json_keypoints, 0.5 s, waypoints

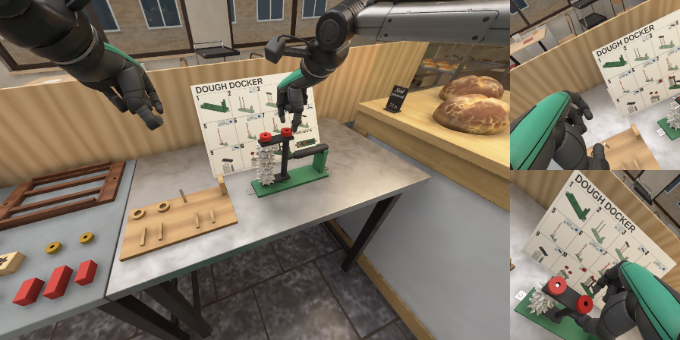R 653 15 210, 0 0 -100, 85 52 0, 24, tips 15 20 124, 15 74 125, 6 43 74, -10 40 66, -21 39 60. L 496 243 281, 13 -23 -96, -87 -50 0, 25, tips 16 -19 106, 16 -75 108, 7 -44 74, -10 -40 66, -21 -40 59. Base. Head 10 24. Camera 213 16 418, 75 16 -64, 17 -98 -5
{"right": {"points": [653.3, 14.6, 330.3, 634.0, 3.6, 210.4, 671.5, 26.5, 210.3], "thumb": [14.6, 20.0, 124.0], "index": [15.1, 74.4, 125.1], "middle": [6.0, 43.4, 74.3], "ring": [-9.8, 40.1, 65.9], "little": [-21.3, 38.7, 59.5]}, "left": {"points": [480.4, 270.5, 396.7, 476.7, 232.0, 280.9, 515.8, 254.5, 280.9], "thumb": [16.0, -19.2, 106.0], "index": [16.5, -74.5, 107.7], "middle": [6.6, -43.9, 74.1], "ring": [-9.9, -40.1, 65.9], "little": [-21.1, -39.5, 59.0]}, "base": [0.0, 0.0, 0.000], "head": [0.174, 0.418]}

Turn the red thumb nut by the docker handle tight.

{"right": {"points": [653.8, 14.5, 334.1, 621.7, -4.8, 214.2, 684.4, 34.9, 214.0], "thumb": [14.5, -0.7, 125.2], "index": [18.0, 95.2, 126.4], "middle": [5.0, 60.4, 110.6], "ring": [-9.9, 40.5, 65.3], "little": [-21.1, 39.2, 59.1]}, "left": {"points": [480.6, 270.4, 396.5, 476.9, 231.9, 280.7, 515.9, 254.4, 280.7], "thumb": [15.9, -19.1, 106.0], "middle": [6.6, -43.9, 74.2], "ring": [-9.9, -40.0, 65.8], "little": [-21.6, -39.6, 58.2]}, "base": [0.0, 0.1, 0.000], "head": [0.172, 0.419]}
